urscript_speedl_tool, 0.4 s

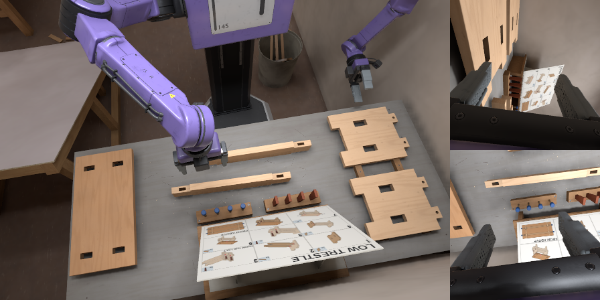R -81 670 244, 0 100 0, 98 0 20, 94. L 491 908 610, 3 9 -100, -7 -99 -9, 94. Base. Camera 1031, -4 92 39, 100 4 0

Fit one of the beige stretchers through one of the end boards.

speedl(in_tool([0.000, 0.000, 0.000, 0.00, 0.00, 0.00]), a=5) # right
rq_move(0) # right
speedl(in_tool([0.019, -0.023, -0.032, 0.06, 0.14, -0.10]), a=5) # left
rq_move(0) # left
set_base([0.000, 0.000, 0.000])
